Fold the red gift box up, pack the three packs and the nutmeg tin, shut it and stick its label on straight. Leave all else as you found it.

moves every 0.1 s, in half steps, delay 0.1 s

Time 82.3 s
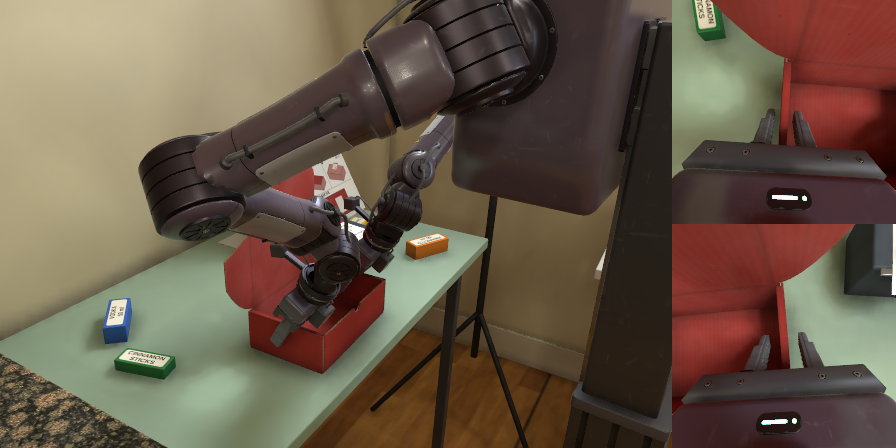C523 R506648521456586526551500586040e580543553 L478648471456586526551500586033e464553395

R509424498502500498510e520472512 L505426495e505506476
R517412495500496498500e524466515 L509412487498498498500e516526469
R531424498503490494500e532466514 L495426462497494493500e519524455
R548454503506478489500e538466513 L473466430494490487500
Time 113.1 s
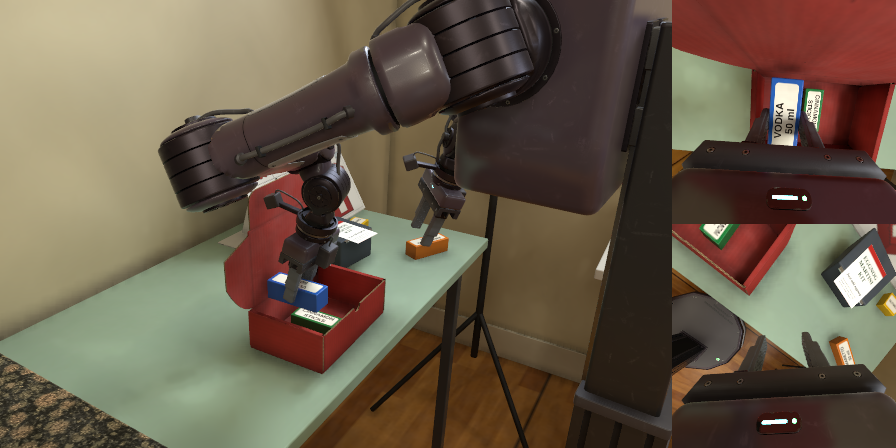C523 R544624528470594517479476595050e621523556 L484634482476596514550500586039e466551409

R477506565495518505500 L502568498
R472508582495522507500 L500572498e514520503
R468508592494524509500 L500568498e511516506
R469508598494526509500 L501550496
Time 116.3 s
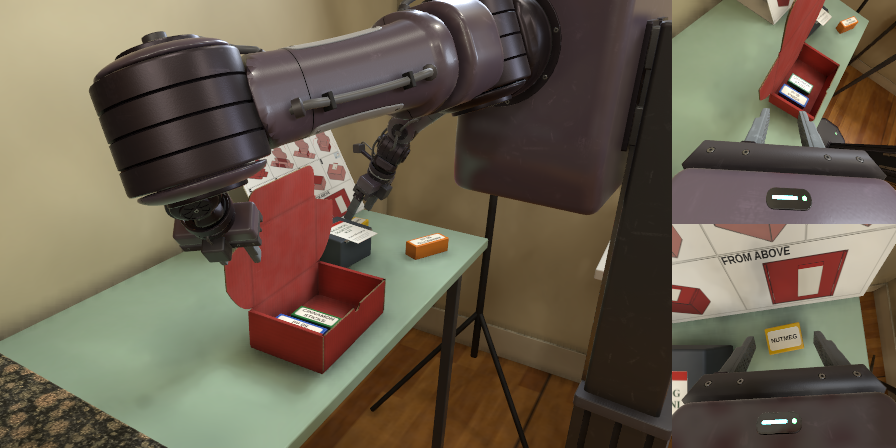C523 R515648616463589526558500582084e585539556 L464601455518574564598486488040e476523343

L470472539514534503500
L470470541516534503500e458506557
L470472537514532503500
L479478526510522502500
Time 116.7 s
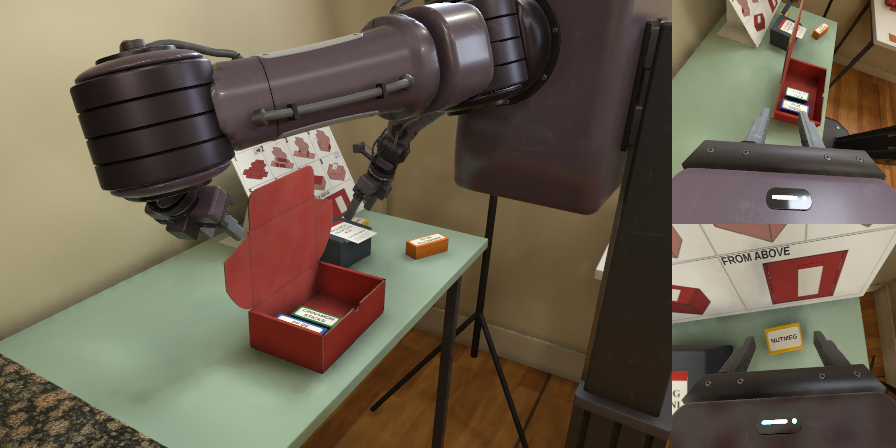C523 R515648616463589526558500582084e586539556 L457594463534567566592491462040e469525352

L489486516506514501500
L495492505504508501500
L498496502
hold
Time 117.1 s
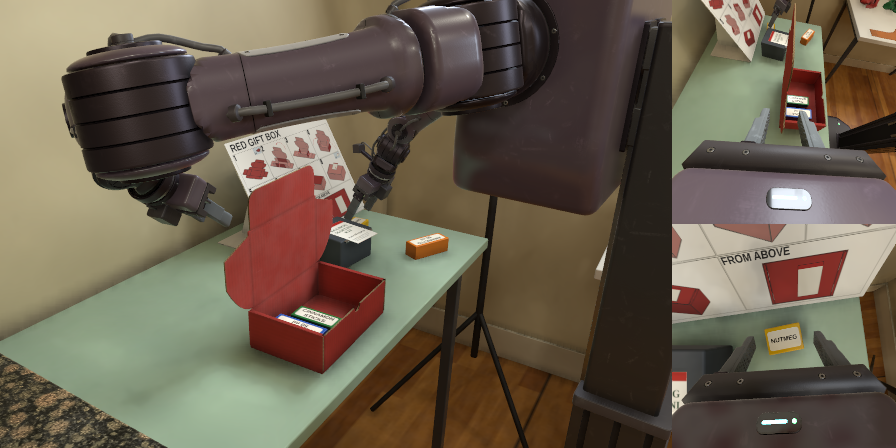C523 R515648616463589526558500582084e586539556 L453591468542564564586494450040e465525359

hold
hold
hold
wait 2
R502506498500494500500
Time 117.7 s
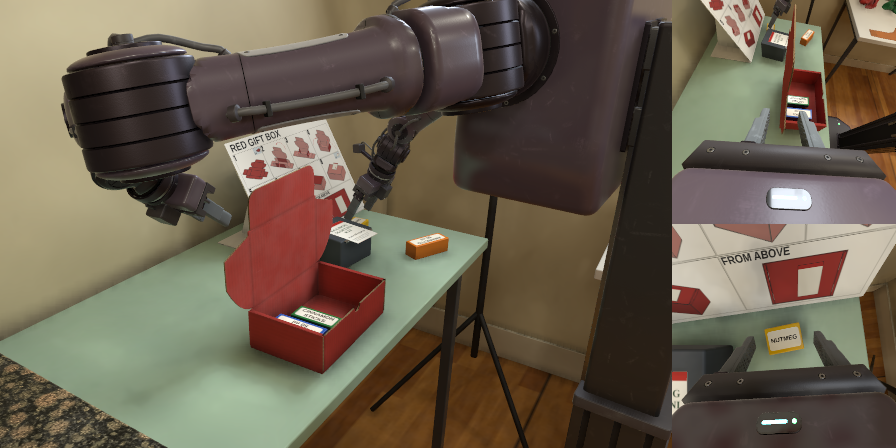C523 R515648616463589526558500582084e586539556 L453591468542564565586494450040e465525360

R502514498500486500500
R500526498502484500500
R500534500502484502500
R502532498
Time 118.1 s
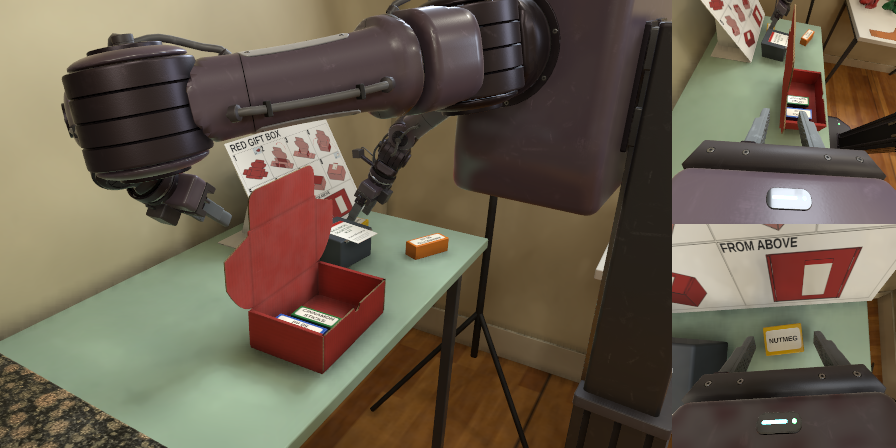C523 R515652616461589523549500587084e583542555 L453591468542564565586494450040e465525360

R503520496
R501506496500500500500
hold
R503496496
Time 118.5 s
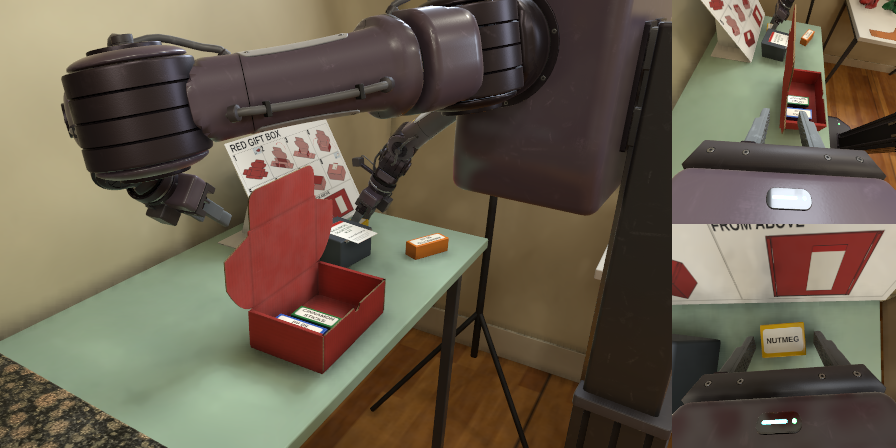C523 R515657617460589521547500588084e580548552 L453591468542564565586494450040e465525360

R503498496500500500470
hold
hold
hold
R503496496
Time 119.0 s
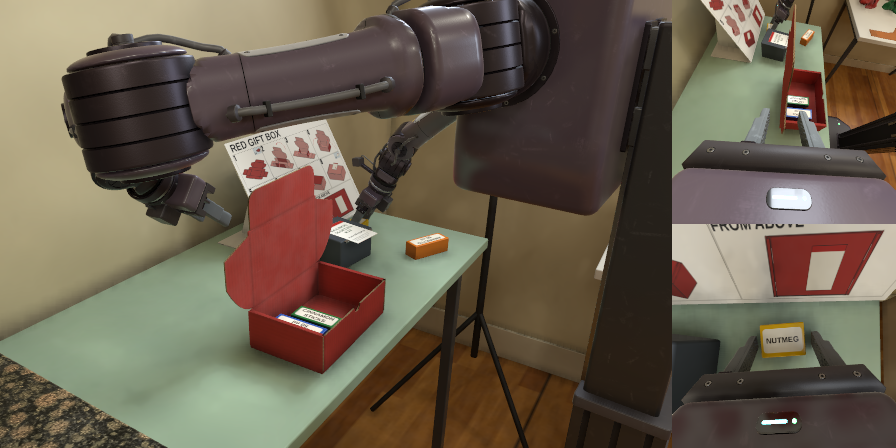C523 R515657617460589521547500588069e579548551 L453591468542564565586494450040e465525360

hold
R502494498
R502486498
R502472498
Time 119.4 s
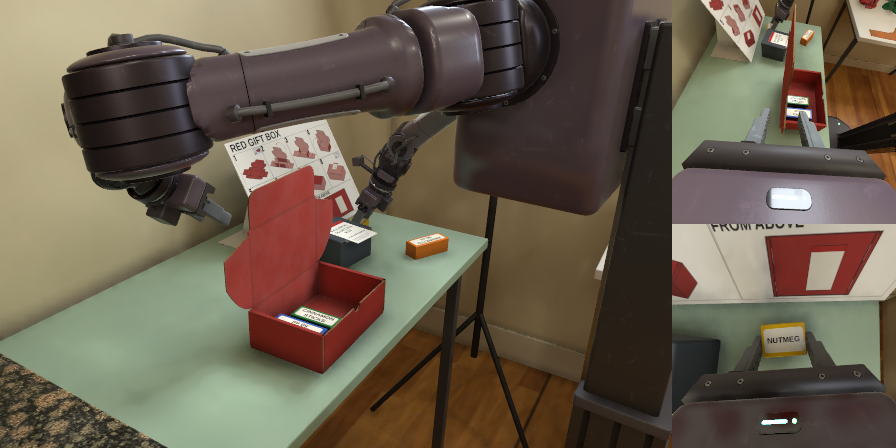C523 R515656616460589521547500588060e579548552 L453591468542564565586494450040e465525360

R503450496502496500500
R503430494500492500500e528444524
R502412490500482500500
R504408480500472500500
